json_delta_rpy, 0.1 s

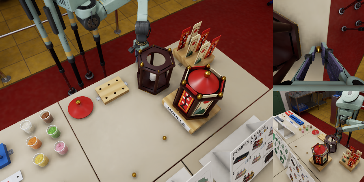R 591 34 32, 0 0 -100, -95 32 0, 17. Base. Camera 1018 -648 902, -30 46 -84, 82 57 2

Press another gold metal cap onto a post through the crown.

{"arm": {"position": {"x": 0.7, "y": -0.6, "z": 20.4}, "grip": 0.00}}
